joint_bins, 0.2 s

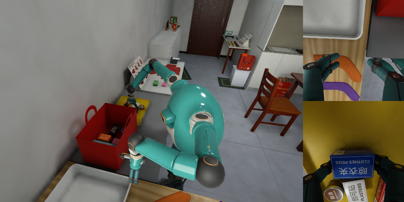R joints 76 94 -97 106 89 -50 61, 374 -452 30, 0 0 -100, 85 -52 0, 86, tips 0 -53 146, 12 50 147, -12 50 147. L joints 105 95 -89 124 -78 78 -65, 385 322 231, 0 0 -100, -40 -92 0, 68, tips 0 43 146, 12 -42 147, -12 -42 147. Torso joints 457. Base. Camera 410 779 986, -15 -81 -57, -99 16 3

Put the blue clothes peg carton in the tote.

128 128 128 128 128 128 128 139 128 134 128 128 124 128 128 124 128 128 128 128 128 128 128 128 138 128 128 128 128 128 128 128 128 128 128 128 128 128
